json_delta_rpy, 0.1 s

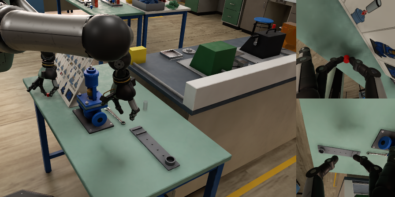R 445 -297 203, 17 4 -98, -26 97 -1, 38, tips 0 -28 145, 23 103 129, 0 27 146, -23 103 129. L 314 292 26, -15 -10 -98, 70 -71 -4, 11, tips 0 18 144, 23 -92 138, 0 -11 146, -23 -95 136. Base. Camera -9 -1040 778, 51 70 -50, 83 -56 7

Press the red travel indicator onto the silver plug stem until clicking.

{"left": {"position": {"x": -0.2, "y": -0.1, "z": 3.3}, "grip": 0.00, "index": {"index_x": 0.0, "index_y": -1.3, "index_z": -1.0}, "ring": {"ring_x": 0.0, "ring_y": -1.5, "ring_z": -1.7}}}
